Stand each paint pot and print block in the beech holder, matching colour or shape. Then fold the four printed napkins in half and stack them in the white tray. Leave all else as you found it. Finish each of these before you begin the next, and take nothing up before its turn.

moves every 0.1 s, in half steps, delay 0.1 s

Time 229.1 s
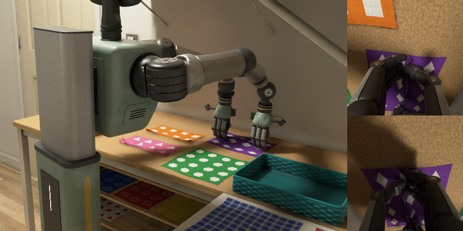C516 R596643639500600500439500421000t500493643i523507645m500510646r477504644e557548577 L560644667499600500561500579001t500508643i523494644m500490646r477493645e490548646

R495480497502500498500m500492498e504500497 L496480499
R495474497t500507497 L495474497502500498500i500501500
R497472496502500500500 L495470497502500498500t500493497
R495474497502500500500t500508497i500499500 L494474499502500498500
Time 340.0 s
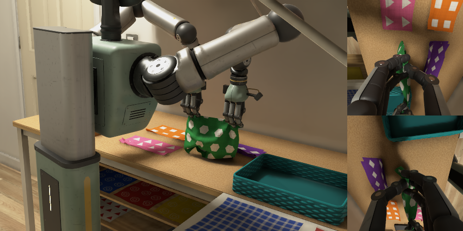C516 R560604591503600506439507421000t500495643i523500644m500512648r477501644e573513516 L524604617505600505561493579000t500506644i523501644m500489648r477501644e465505655

R520472515502500498500 L516476526502500500500
R521474519502500498500 L516476526504500497500
R521476521502500498500 L516476526
R519478521502500498500 L514478524
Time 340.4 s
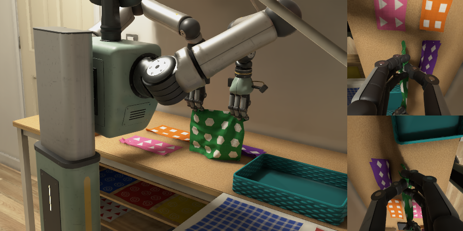C516 R565598594505600507439509421000t500495643i523500644m500512648r477501644e571509517 L528599622505600507561491579000t500506644i523501644m500489648r477501644e463503654

R517480518502500498500 L511480523502500498500
R512484512 L507484517
R507490509 L504490512
R503494504
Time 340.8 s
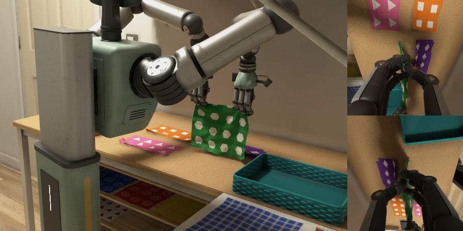C516 R569594598506600508440510421000t500495643i523500644m500512648r477501645e570508519 L531595627506599508561490578000t500506644i523501644m500489648r477501644e462502654

L498498500
hold
hold
L496498501
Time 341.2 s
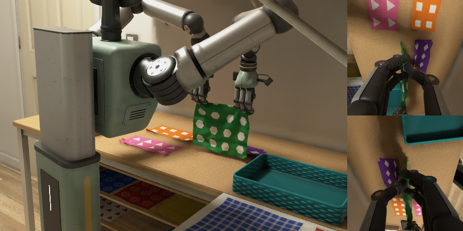C516 R570594598506600508440510421000t500495643i523500644m500512648r477502645e570508520 L531595628506599508561490579000t500506644i523501644m500489648r477501644e462502654

hold
hold
hold
hold
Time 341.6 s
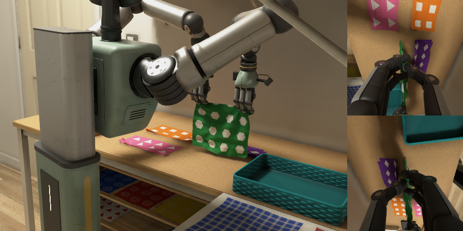C516 R569594598506599508440510421000t500495643i523500644m500512648r477502645e570508520 L531595628506599508561490579000t500506644i523501644m500489648r477501644e462502654

hold
hold
hold
hold
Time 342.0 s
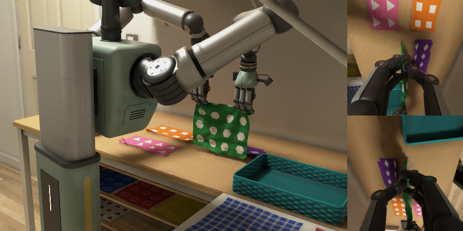C516 R569594598506599508440510421000t500495643i523500644m500512648r477502645e570508520 L531595628506599508561490579000t500506644i523501644m500489648r477501644e462502654

hold
hold
hold
hold
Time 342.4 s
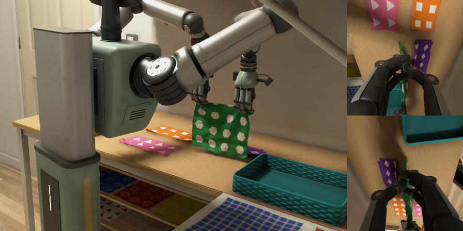C516 R570594598506599508440510421000t500495643i523500644m500512648r477502645e570508520 L531595628506599508561490579000t500506644i523501644m500489648r477501644e462502654

hold
L496500501
R496506499 L496506499
R493514495 L493514495
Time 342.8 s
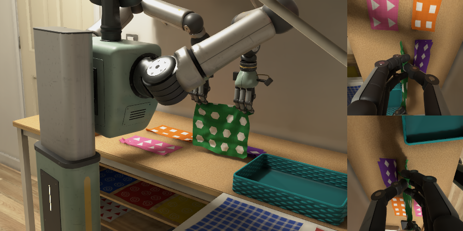C516 R570594598506599508440510421000t500495643i523500644m500512648r477502645e570508520 L531595628506599508561490579000t500506644i523501644m500489648r477501644e462502654

R493522491 L489522492
R488524488 L486526490
R484524484 L484524486e508506499
R483522482 L481522482
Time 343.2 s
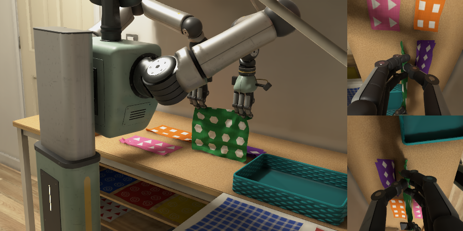C516 R568598597506599508440510421000t500495643i523500644m500512648r477502645e571510519 L530599626506599508561490578000t500506644i523501644m500489648r477501644e463504655

R481520481 L481520481
R481520481 L481522481
R481520481 L481522481
R483522480 L481522481
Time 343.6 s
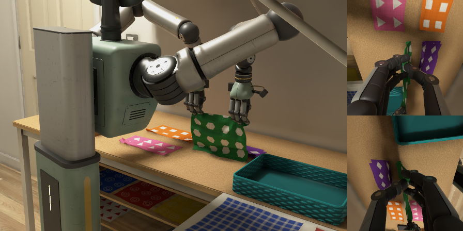C516 R565603593506599508440510421000t500495643i523500644m500512648r477502645e573512517 L526604622506599508561490579000t500506644i523501644m500489648r477501644e464505655

R481522481e503506492 L481520481
R481522481 L479522481
R481520481 L481522482
R483520480 L481522482
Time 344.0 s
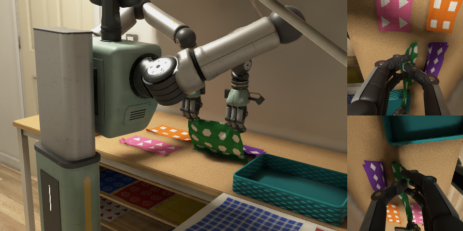C516 R561609588506599508440510421000t500495643i523500644m500512648r477502645e574514514 L523610618506599508561490579000t500506644i523501644m500489648r477501644e466508655

R483522480 L481522482
R483522482 L481522482
R481522482 L481522482
R481520482 L481520482
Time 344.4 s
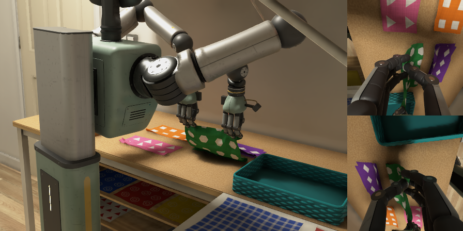C516 R558614584506599508440510421000t500495643i523500644m500512648r477502645e575517513 L519615614506599508561490579000t500506644i523501644m500489648r477501644e468510655

R481520481 L479522481
R481522481 L481522481
R483522480 L481522482
R483520480 L481522482498500500500
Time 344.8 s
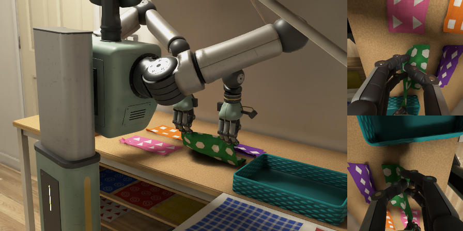C516 R554619580506599508440510421000t500495643i523500644m500512648r477502645e576520511 L516620609506599508561490579000t500506644i523501644m500489648r477501644e471513655

R483518482498500500500 L481520482
R484516484 L484516486
R488512490e503502504 L486512490e507504495
R493508493e500500502 L491508493e505502495
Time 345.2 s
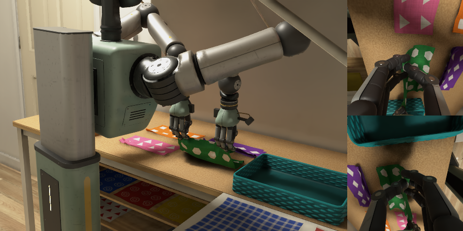C516 R551624576506600507440509421000t500495643i523500644m500512648r477502645e577522511 L513625606506600507561490579000t500506644i523501644m500489648r477501644e474516654

R495504497 L493504497e504502497
R496500499
hold
hold
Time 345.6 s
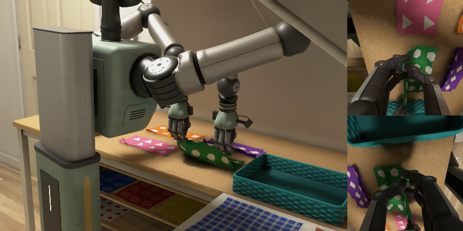C516 R550625575506600507440509421000t500495643i523500644m500512648r477502645e577522511 L512626605506600507561491579000t500506644i523501644m500489648r477501644e475516653

hold
L498498500
hold
L498498500500500502500
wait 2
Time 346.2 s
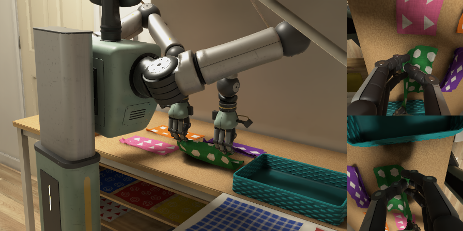C516 R550625575506600507440509421000t500495643i523500644m500512648r477502645e577522511 L512626605505600507561491579000t500506644i523501644m500489648r477501644e475516653

R495500495498500502500 L491500495498498500500
R490500489 L488500490
R486500484496500503500 L484502486498500502500
R483500480 L481502482496500503500
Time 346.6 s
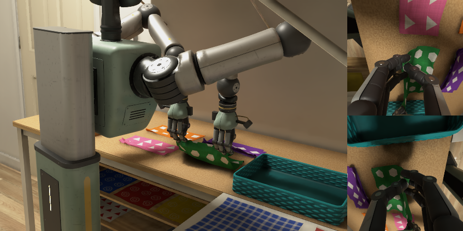C516 R549625574504600506439508421000t500495643i523500644m500512648r477502645e577522511 L511626603505600506561492579000t500506644i523501644m500489648r477501644e475516653

R481502481496500503500 L481502481494500503500
R481502481496502503500 L481502482
R483502482496500503500 L483502482496500503500
R486502484496500503500 L486502484496500503500
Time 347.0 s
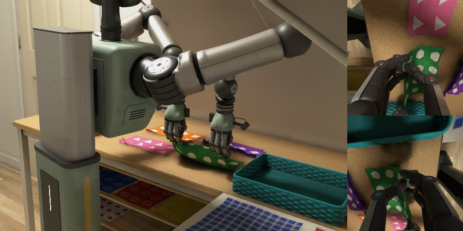C516 R546626569502600504439504421000t500495643i523500644m500512648r477502645e577523510 L507627599503600503561496579000t500506644i523501644m500489648r477501644e476518653

R488500488 L488502488
R491500491498500500500 L491500491498500502500
hold
hold
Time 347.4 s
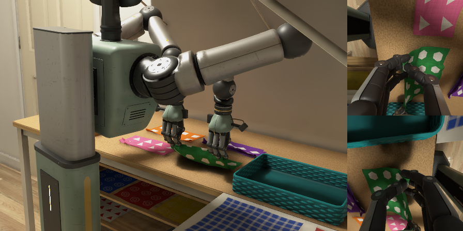C516 R544626567501600502439502421000t500495643i523500644m500512648r477502645e577523509 L505627596501600502561498579000t500506644i523501644m500489648r477501644e477518653

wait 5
R501502504 L499502504
R501506510502498500500 L499506508502498498500
R504510516502498498500 L500510512
R507510519502498498500 L502512514504498497500
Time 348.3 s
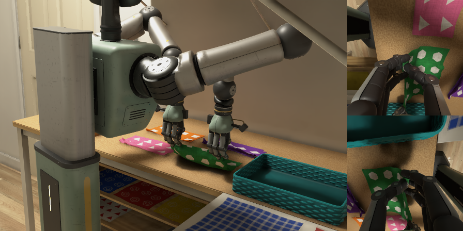C516 R544627568501600502440503420000t500495643i523500644m500512648r477502645e578524510 L506628597501600502560498580000t500506644i523501644m500489648r477501644e477519653

R505510520504496497500 L504512516504496497500
R507510519504496497500 L504510516504496497500
R511508521504498497500 L507506517504498497500
R511504521503498495500e502498512 L509504519504498497500
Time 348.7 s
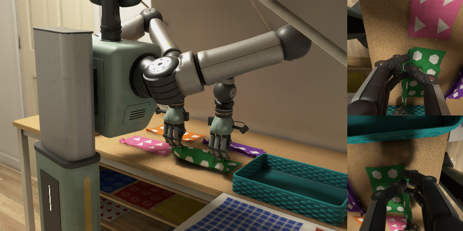C516 R546630572503600504442505419000t500495643i523500644m500512648r477502645e578525514 L507631601503600504559495581000t500506644i523501644m500489648r477501644e477520653

R513500522503498495500e500496512 L511502519503498495500
R513500522504498497500e499500510 L511502519503498495500
R511500521506498497500 L511502519504498497500
R513502520 L513502518504498497500
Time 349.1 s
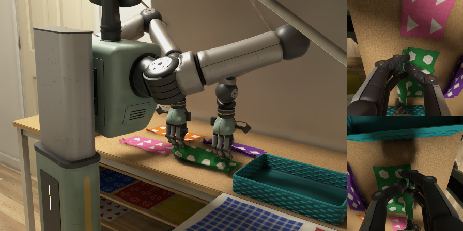C516 R550631577505600507443508418000t500495643i523500644m500512648r477502645e578525516 L510632605505600507557491581000t500506644i523501644m500489648r477501644e477521654

R513504520504500497500 L511504519504498497500
R513504520 L511504519
R513504520502498498500 L511506519502500498500e498500500
R513506520504498497500 L511506519504498497500
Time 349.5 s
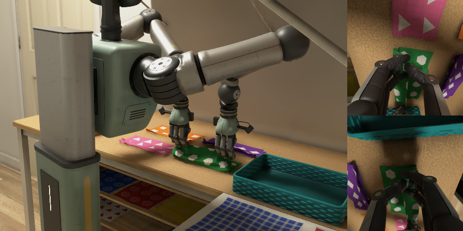C516 R553632582506599510443511418000t500495643i523500644m500512648r477502645e579526518 L513633609506599509556489582000t500506644i523501644m500489648r477501644e476521655

R513508518504498497500 L510506517
R513508518 L510508517502498498500
R511510519 L511512519
R510514517 L511514519
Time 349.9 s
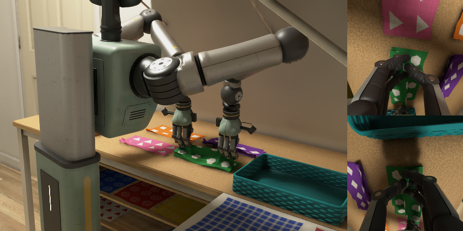C516 R556634586507599511445514418000t500495643i523500644m500512648r477502645e579528520 L516635613507599511555486582000t500506644i523501644m500489648r477501644e476522655

R510516515 L510516517
R510516515 L508516513
R503516508496500503500 L501518506496500503500
R496518499491500505500 L496518499491500505500
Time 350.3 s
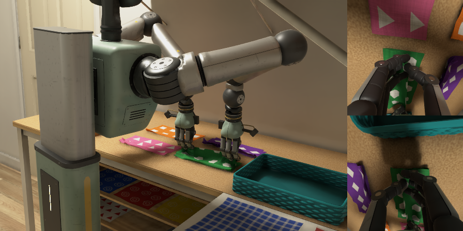C516 R559638590507599511445514418000t500495643i523500644m500512648r477502645e579530523 L519638617508599512555486582000t500506644i523501644m500489648r477501644e477524656

R491516493489500506500e505524518 L491516493489500508500
R488512490489500508500e505524509 L490512489487500508500
R492508487491500507500 L490508489489500508500
R493504491493500505500 L493504493493500505500
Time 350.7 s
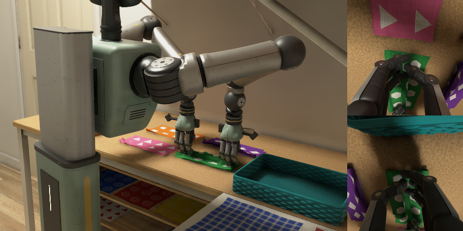C516 R558641589502600504444505417000t500495643i523500644m500512648r477502645e580534526 L518642615502600503555496583000t500506644i523501644m500489648r477501644e476528659

hold
R498500498498500500500 L496500499
hold
R498498500
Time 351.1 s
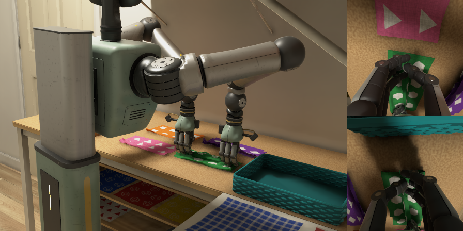C516 R557642588500600500444500417000t500495643i523500644m500512648r477502645e580534527 L517643615500600500555500583000t500506644i523502644m500489648r477501644e475529660

hold
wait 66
R498498498505500495500 L498500498505500495500
R495498497513500492500 L496498499511500492500
R495496495518500487500 L495496497518500487500
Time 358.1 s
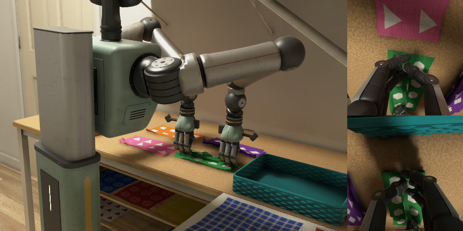C516 R557642588501600502445502417000t500495643i523500644m500512648r477502645e580534527 L517643615501600502555498583000t500506644i523502644m500489648r477501644e476529659

R497496494522500485500 L495496495522500485500
R495496495524500482500 L495496495524500482500
R495496495524500482500 L493498497526500482500
R495496497524500484500 L493498497526500484500e538490442
